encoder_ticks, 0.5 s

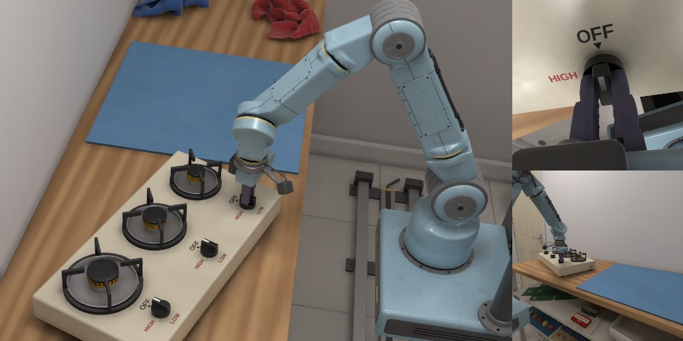R joints -6 24 1 118 -12 44 15, 490 46 101, 1 0 -100, -35 -94 -1, 10. Torso joints 508. Base. Camera 428 1342 1252, 3 -77 -64, -99 -12 9
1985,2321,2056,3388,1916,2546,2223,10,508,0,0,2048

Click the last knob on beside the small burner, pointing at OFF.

1990,2315,2058,3392,1921,2543,2218,21,508,0,0,2048
